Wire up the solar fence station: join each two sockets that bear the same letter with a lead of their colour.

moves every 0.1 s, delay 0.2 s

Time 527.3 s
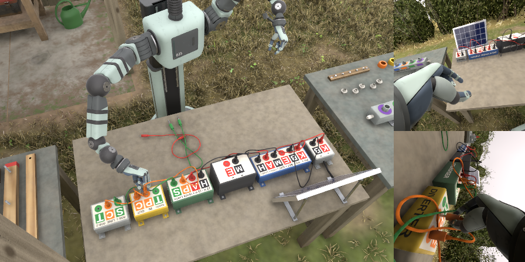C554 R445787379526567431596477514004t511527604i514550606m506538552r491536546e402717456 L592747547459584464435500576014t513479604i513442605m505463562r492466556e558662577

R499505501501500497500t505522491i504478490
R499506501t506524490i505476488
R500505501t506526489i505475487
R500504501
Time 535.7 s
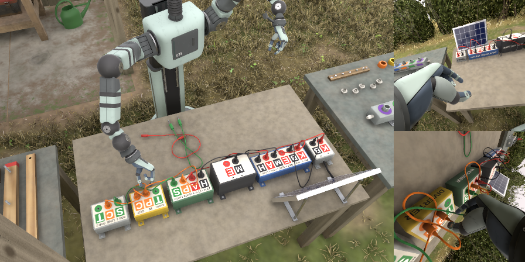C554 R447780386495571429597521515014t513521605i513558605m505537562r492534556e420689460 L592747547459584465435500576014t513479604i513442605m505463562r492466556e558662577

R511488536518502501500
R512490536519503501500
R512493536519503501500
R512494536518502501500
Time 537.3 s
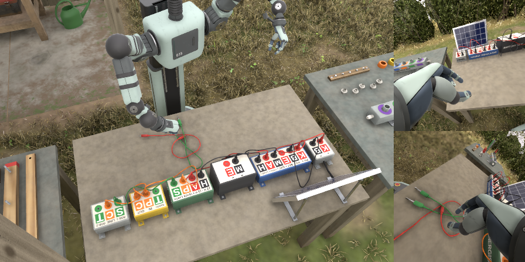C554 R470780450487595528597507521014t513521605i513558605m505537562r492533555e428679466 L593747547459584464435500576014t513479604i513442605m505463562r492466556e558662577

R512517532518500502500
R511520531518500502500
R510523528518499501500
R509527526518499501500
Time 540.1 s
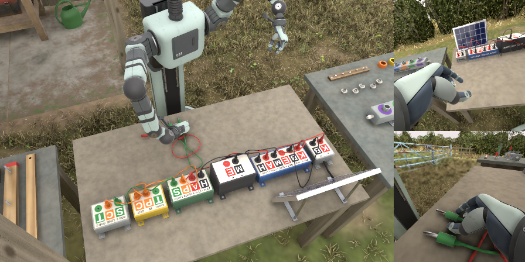C554 R477809478478571567595500531017t513519605i513560606m505537562r492533555e439714451 L593747547459584464435500576014t513479604i513442605m505463562r492466556e558662577

R499501501
R499502501
hold
R499502501t498500500
Ri499500500
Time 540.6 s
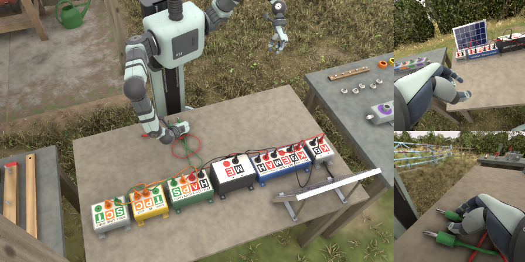C554 R477809478478571567595500531017t514519605i513560605m505537562r492533555e439714450 L593747547459584464435500576014t513479604i513442605m505463562r492466556e558662577

Rt497500500
Rt498502500i499499500
Rt498505500i499495500
R499501501t499505500
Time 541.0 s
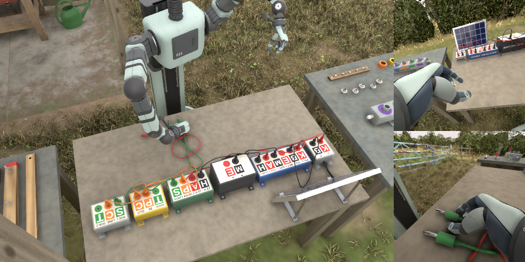C554 R477809478478571567595500531017t514518605i513560605m505537562r492533555e439714450 L593747547459584464435500576014t513479604i513442605m505463562r492466556e558662577

Rt499506500i500494500
R498502501500500500500t499505500i500493500
Rt499505500i500493500
Rt499505499i501492499
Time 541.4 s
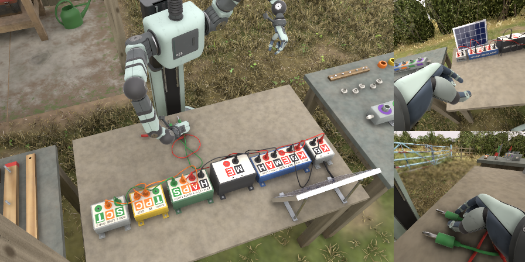C554 R477809478478571567595500531010t514524605i513556606m505537562r492533555e439714450 L593747547459584464435500576014t513479604i513442605m505463562r492466556e558662577

Rt499506500i501490499
Rt499502500i500494499
Rt499508498i501489497
Rt500516495i502482494m500500497r500500498
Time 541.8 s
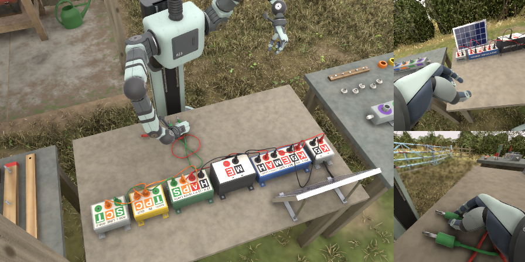C554 R477809478478571567595500531005t514527605i513552607m505537562r492533555e439714450 L593747547459584464435500576014t513479604i513442605m505463562r492466556e558662577

Rt501520492i504478491
Rt501520493r500500497
Rm500500497
Rr500500498
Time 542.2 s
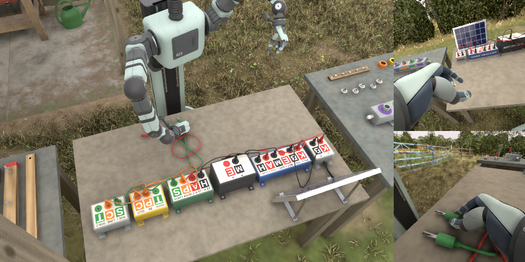C554 R478808478478571567595499531003t514528605i513550606m505537559r492533553e439714450 L593747548459584464435500576014t513479604i513442605m505463562r492466556e558662577

Rm500500497r500500498
hold
Rm500500498r500500498
hold
Rm500500498r500501498
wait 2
Rm500501498r499501499
R497500500
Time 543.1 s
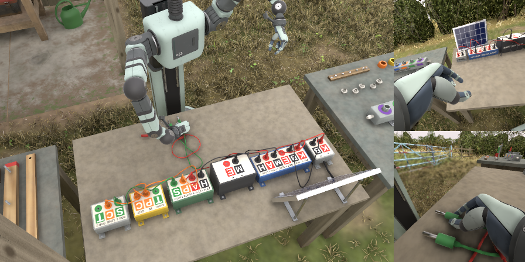C554 R478809478478571567595499531003t514528605i513550606m505537554r492534548e439714450 L593747548459584464435500576014t513479604i513442605m505463562r492466556e558662577

R497497500
R498494500
R499493501t501514495i503484494r500501499
R500495501t500510497i502488496
hold
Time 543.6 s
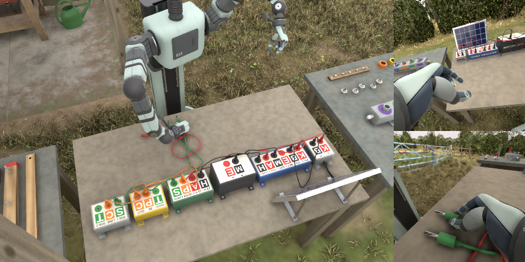C554 R477807478478571567595500531004t513528605i513550606m505538553r491535548e439712451 L593747547459584465435500576014t513479604i513442605m505463562r492466556e558662577

Rm500500501
Rr500500501
hold
R499498501t501513496i502487496
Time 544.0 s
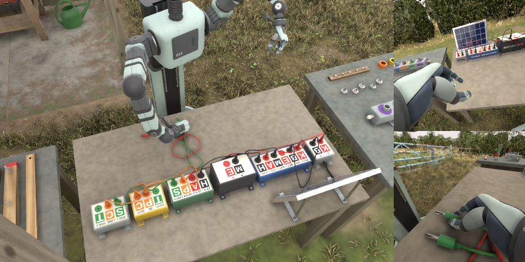C554 R477806478478571567595500531005t513527605i513550606m505538553r491536547e439712451 L593747547459584464435500576014t513479604i513442605m505463562r492466556e558662577

R499490501t501515495i503485495
R499480500m500500499r500500499
R500467496502502501500
R501456492505505502500
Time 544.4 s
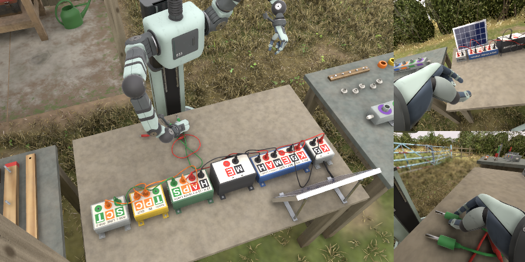C554 R477804478478571567595500531004t513527605i514550607m505538553r491536548e438708452 L593747547459584465435500576014t513479604i513442605m505463562r492466556e558662577

R502451487508508502500
R503451483511510502500
R504452480513512503500t502515495i501483493
R504452479513513503500
